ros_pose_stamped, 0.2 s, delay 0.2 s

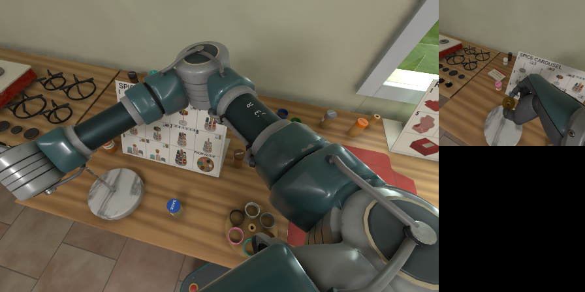R 522 172 297, 30 37 -88, 78 -63 0, 16, tips 16 24 124, 15 66 125, 6 44 66, -10 41 59, -22 40 54. Base. Head -29 57. Camera 116 -33 743, 47 -26 -84, -48 -88 0
pose: {position: {x: 0.5222, y: 0.1718, z: 0.2970}, orientation: {x: -0.875, y: -0.418, z: -0.222, w: 0.104}}
gripper: {position: 0.0160}
thumb: {thumb_x: 0.0160, thumb_y: 0.0240, thumb_z: 0.1245}
index: {index_x: 0.0148, index_y: 0.0658, index_z: 0.1255}
middle: {middle_x: 0.0063, middle_y: 0.0441, middle_z: 0.0661}
ring: {ring_x: -0.0098, ring_y: 0.0415, ring_z: 0.0593}
little: {little_x: -0.0215, little_y: 0.0403, little_z: 0.0539}
base: {forward: 0.0000, left: 0.0000, turn_left: 0.000}
head: {pan: -0.500, tilt: 1.001}

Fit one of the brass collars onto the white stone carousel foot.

pose: {position: {x: 0.5225, y: 0.1720, z: 0.2799}, orientation: {x: -0.874, y: -0.418, z: -0.222, w: 0.105}}
gripper: {position: 0.0012}
thumb: {thumb_x: 0.0162, thumb_y: 0.0298, thumb_z: 0.1234}
index: {index_x: 0.0153, index_y: 0.0599, index_z: 0.1243}
middle: {middle_x: 0.0073, middle_y: 0.0441, middle_z: 0.0661}
ring: {ring_x: -0.0099, ring_y: 0.0417, ring_z: 0.0587}
little: {little_x: -0.0213, little_y: 0.0413, little_z: 0.0534}
base: {forward: -0.0002, left: -0.0001, turn_left: 0.000}
